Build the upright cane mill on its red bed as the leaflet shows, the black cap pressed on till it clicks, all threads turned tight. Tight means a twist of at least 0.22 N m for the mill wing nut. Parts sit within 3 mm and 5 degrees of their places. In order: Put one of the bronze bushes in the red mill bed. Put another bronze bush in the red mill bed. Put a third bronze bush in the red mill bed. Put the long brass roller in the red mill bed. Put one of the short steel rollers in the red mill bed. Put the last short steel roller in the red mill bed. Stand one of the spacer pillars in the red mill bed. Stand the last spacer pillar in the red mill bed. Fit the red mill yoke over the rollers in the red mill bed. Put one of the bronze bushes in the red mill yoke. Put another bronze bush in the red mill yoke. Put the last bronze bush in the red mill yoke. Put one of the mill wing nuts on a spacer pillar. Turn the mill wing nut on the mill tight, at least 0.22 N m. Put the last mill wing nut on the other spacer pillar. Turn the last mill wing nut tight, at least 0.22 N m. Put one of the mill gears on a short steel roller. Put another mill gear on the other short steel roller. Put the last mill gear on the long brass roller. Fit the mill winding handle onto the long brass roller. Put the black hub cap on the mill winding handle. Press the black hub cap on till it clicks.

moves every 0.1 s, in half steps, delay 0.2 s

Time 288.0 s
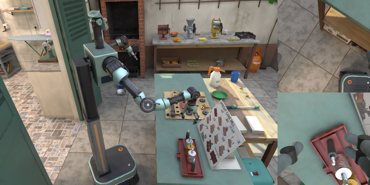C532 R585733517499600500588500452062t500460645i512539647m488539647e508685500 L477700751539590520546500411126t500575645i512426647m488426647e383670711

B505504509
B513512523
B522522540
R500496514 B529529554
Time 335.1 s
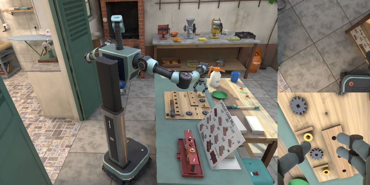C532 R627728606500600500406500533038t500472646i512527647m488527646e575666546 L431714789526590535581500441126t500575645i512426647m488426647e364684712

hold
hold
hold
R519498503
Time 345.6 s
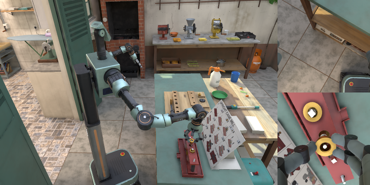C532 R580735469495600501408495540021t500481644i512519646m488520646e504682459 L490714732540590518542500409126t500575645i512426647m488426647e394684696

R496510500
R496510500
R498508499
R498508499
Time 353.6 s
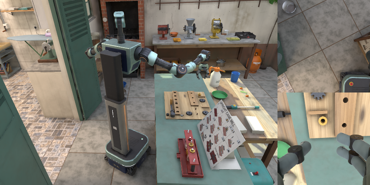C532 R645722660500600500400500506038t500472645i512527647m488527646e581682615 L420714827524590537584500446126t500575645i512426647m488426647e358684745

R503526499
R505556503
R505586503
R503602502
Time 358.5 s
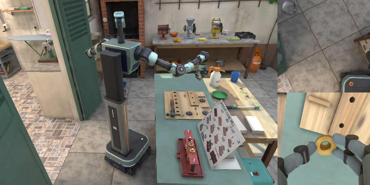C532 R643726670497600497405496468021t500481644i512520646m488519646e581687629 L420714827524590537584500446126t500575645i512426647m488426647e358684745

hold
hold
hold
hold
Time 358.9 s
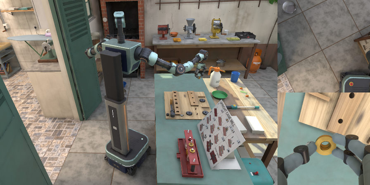C532 R642726672496600497406495467021t500481644i512520646m488519646e581687630 L420714827524590537584500446126t500575645i512426647m488426647e358684745

R497500498
hold
hold
hold
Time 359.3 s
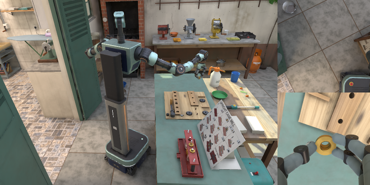C532 R642726672496600497406495467021t500481644i512520646m488519646e580687630 L420714827524590537584500446126t500575645i512426647m488426647e358684745

B498499497
B492497488
B482493475
B471490462
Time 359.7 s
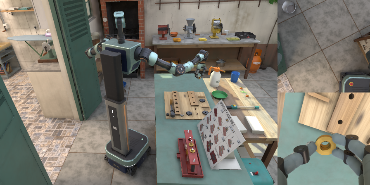C532 R642726670496600497406495467021t500481644i512520646m488519646e580687629 L421714827524590537584500446126t500575645i512426647m488426647e358684745

B462487451
B455485440
B449483432
B445482427
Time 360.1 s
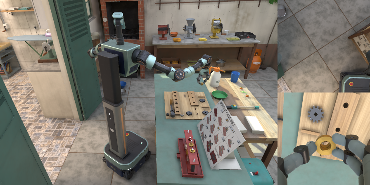C532 R640726634496600497402495479021t500481644i512520646m488519646e575687605 L439714816528590533577500436126t500575645i512426647m488426647e365683743

B442481422
B441481420
B441482420
B444483425
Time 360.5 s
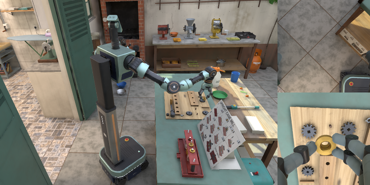C532 R624726562495600499400495503021t500481644i512520646m488519646e550687545 L473714787535590525559500419126t500575645i512426647m488426647e385684733

B448483431
B455485439
B463487449
B472490461
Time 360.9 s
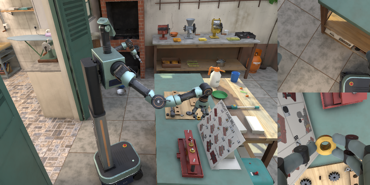C532 R596726506495600500403495523021t500481644i512520646m488519646e521687505 L493714757540590518542500409126t500575645i512426647m488426647e397684723

B482493475
Rt500529486i500472488 B492497488
hold
hold
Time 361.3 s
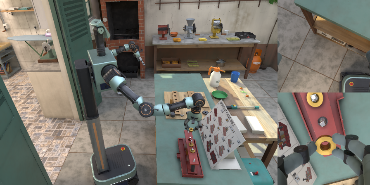C532 R582726486495600501405495531021t500481644i512520646m488519646e509687492 L500714744541590515534500406126t500575645i512426647m488426647e402685718

hold
hold
hold
hold
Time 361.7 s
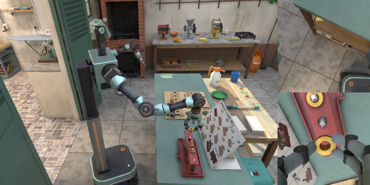C532 R582726487495600500405495531021t500481644i512520646m488518646e508687491 L501715746541590514534499406126t500575645i512426647m488426647e402684718

hold
hold
R494514487
R491530473499502497500
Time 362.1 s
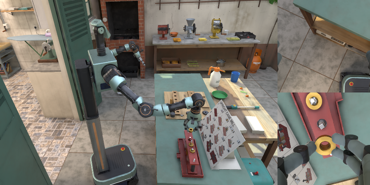C532 R582726486495600500405495531021t500481644i512520646m488518646e508687491 L500714745541590515534500406126t500575645i512426647m488426647e402684718

R491538473
R492534486
R495520497501500498500
R499506502
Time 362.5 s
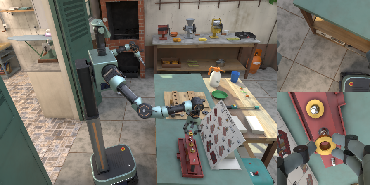C532 R581733482496600500405496532021t500481644i512520646m488518646e505688489 L500714745541590515534500406126t500575645i512426647m488426647e402684718

hold
hold
hold
hold
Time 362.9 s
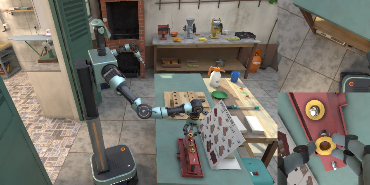C532 R581735482497600500405497532021t500481644i512520646m488518646e504689489 L500714745541590515534500406126t500575645i512426647m488426647e402684718

hold
R497496498
hold
hold
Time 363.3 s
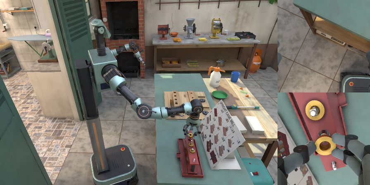C532 R581734482497600500405497532021t500481644i512520646m488518646e504689489 L500714745541590515534500406126t500575645i512426647m488426647e402684718

hold
R497500501
R497504501
R497508501
R497510501
R497510501
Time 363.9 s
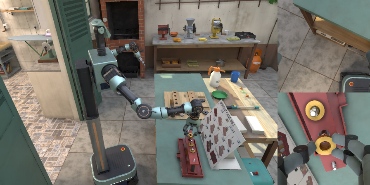C532 R581735482497600500405497532021t500481644i512520646m488518646e504689489 L500714745541590515534500406126t500575645i512426647m488426647e402684718

R497510501
R498510499
R498510499
R497508501
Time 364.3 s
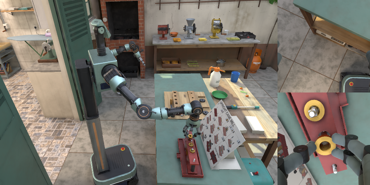C532 R581737482497600500405497532021t500481644i512520646m488518646e504690489 L500714745541590515534500406126t500575645i512426647m488426647e402684718

R497508501
R497510501
R498510499
R497510498
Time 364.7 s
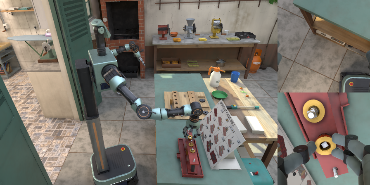C532 R581740482497600500405497532021t500481644i512520646m488518646e504690490 L500714745541590515534500406126t500575645i512426647m488426647e402684718

R497508501
R497506501
hold
hold
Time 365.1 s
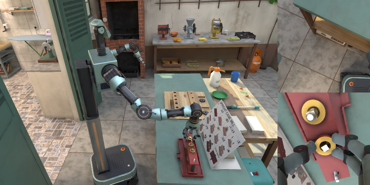C532 R581743482497600500405497532021t500481644i512520646m488518646e504691490 L500714745541590515534500406126t500575645i512426647m488426647e402684718

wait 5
R497498501t500516494i500486495m500487495
Rt500501500i500499500m500499500
Rt500499500i500501500m500501500
Rt500498500i500503500m500503500
Rt500497500i500503500m500503500
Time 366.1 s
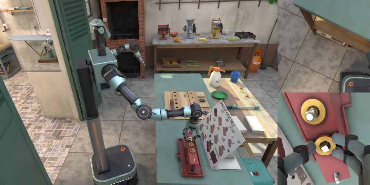C532 R581743483497600500405497532024t500479645i512521647m488520646e504691490 L500714745541590515534500406126t500575645i512426647m488426647e402684718

Ri500503500m500503500
Rt500497500
hold
Rt500497500
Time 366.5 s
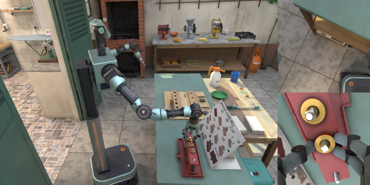C532 R581743483497600500405497532030t500477645i512524647m488523646e504691490 L500714745541590515534500406126t500575645i512426647m488426647e402684718

Rt500499500m500501500
R498498499t500499500m500502500
Ri500501500
Rt500499500
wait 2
R498496499
R497488501t500503500i500496500m500496500
R497470501501504498500t500504500
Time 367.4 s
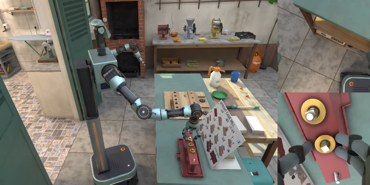C532 R581743482497600500405497532035t500474645i512526647m488525646e504691490 L500714745541590515534500406126t500575645i512426647m488426647e402684718

R496452500501512498500i500496500
R496458500500538500500t500506499i500495499m500495499
R497472501500568500500t500501501i500499500m500499500
R496482502500586500500t500505499i500495499m500495499
